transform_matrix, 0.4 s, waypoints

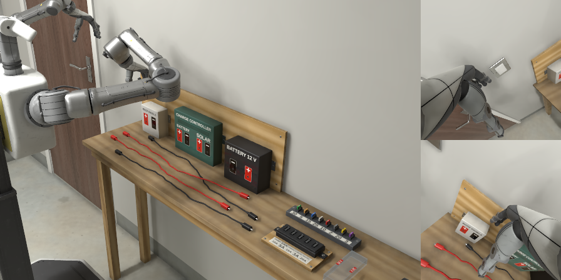R 563 -29 1121, 0 0 -100, 100 0 0, 104, tips 9 -10 133, 26 112 135, 7 113 135, -10 43 72. L 552 353 1278, 0 0 -100, -100 0 0, 104, tips 9 10 133, 25 -112 135, 6 -113 135, -11 -113 131. Base. Camera -544 -1643 1859, 62 64 -45, 73 -69 1
right matrix: 0.000 1.000 -0.003 0.563 1.000 0.000 -0.001 -0.029 -0.001 -0.003 -1.000 1.121; gripper: 0.104; thumb: 0.009 -0.010 0.133; index: 0.026 0.112 0.135; middle: 0.007 0.113 0.135; ring: -0.010 0.043 0.072
left matrix: 0.000 -1.000 -0.002 0.552 -1.000 0.000 -0.001 0.353 0.001 0.002 -1.000 1.278; gripper: 0.104; thumb: 0.009 0.010 0.133; index: 0.025 -0.112 0.135; middle: 0.006 -0.113 0.135; ring: -0.011 -0.113 0.131
base: 0.000 0.000 0.000

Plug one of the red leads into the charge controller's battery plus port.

right matrix: 0.000 1.000 -0.002 0.559 1.000 0.000 0.001 -0.024 0.001 -0.002 -1.000 1.112; gripper: 0.101; thumb: 0.009 -0.006 0.134; index: 0.026 0.109 0.135; middle: 0.007 0.110 0.135; ring: -0.011 0.043 0.072
left matrix: 0.000 -1.000 -0.002 0.552 -1.000 0.000 -0.001 0.352 0.001 0.002 -1.000 1.278
